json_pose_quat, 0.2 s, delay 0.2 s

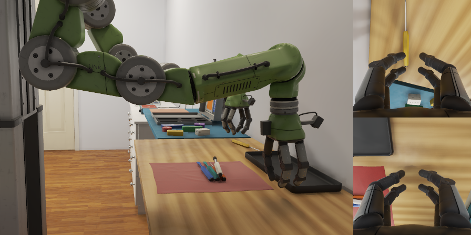R 529 -210 65, 9 0 -100, 1 -100 0, 28, tips 18 -22 147, 18 22 147, -18 22 147, -18 -22 147. L 612 340 62, -1 0 -100, -95 -32 1, 28, tips 18 22 146, 18 -22 146, -18 -22 146, -18 22 146. Base. Camera 162 -875 312, 17 97 -16, 99 -17 3
{"right": {"position": [0.529, -0.210, 0.065], "rotation": [0.001, 0.999, 0.004, 0.043], "gripper": 0.028, "thumb": [0.018, -0.022, 0.147], "index": [0.018, 0.022, 0.147], "middle": [-0.018, 0.022, 0.147], "ring": [-0.018, -0.022, 0.147]}, "left": {"position": [0.612, 0.340, 0.062], "rotation": [0.001, 0.812, -0.584, -0.003], "gripper": 0.028, "thumb": [0.018, 0.022, 0.146], "index": [0.018, -0.022, 0.146], "middle": [-0.018, -0.022, 0.146], "ring": [-0.018, 0.022, 0.146]}, "base": [0.000, 0.000, 0.000]}

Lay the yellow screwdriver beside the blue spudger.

{"right": {"position": [0.530, -0.210, 0.065], "middle": [-0.018, 0.021, 0.147]}, "left": {"position": [0.633, 0.339, 0.063], "rotation": [-0.003, 0.809, -0.587, -0.001]}}
